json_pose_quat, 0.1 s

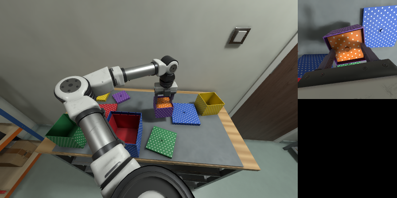R 694 -44 152, 0 1 -100, 19 -98 -1, 76. Base. Camera 252 7 588, 72 6 -69, 8 -100 0
{"arm": {"position": [0.694, -0.044, 0.152], "rotation": [0.004, -0.996, -0.094, 0.001], "gripper": 0.076}, "base": [0.000, 0.000, 0.000]}

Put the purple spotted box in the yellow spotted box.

{"arm": {"position": [0.706, -0.089, 0.178], "gripper": 0.081}}
